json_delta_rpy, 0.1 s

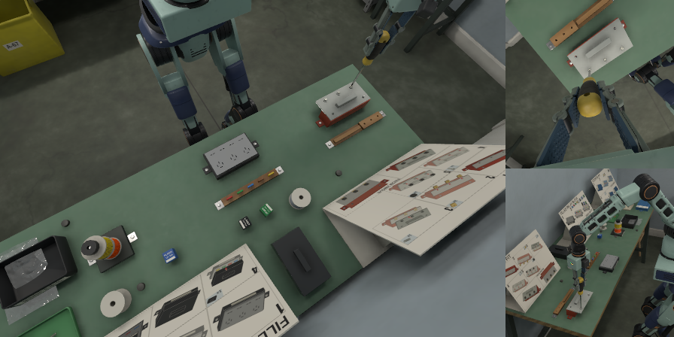R 416 373 213, -1 0 -100, -34 -94 0, 31. Base. Camera 681 -218 701, -26 21 -94, 52 85 5

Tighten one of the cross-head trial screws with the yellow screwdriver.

{"arm": {"position": {"x": 0.9, "y": 0.4, "z": 0.0}, "rotation": {"roll": 0.0, "pitch": 0.0, "yaw": -11.7}, "grip": 0.18}}
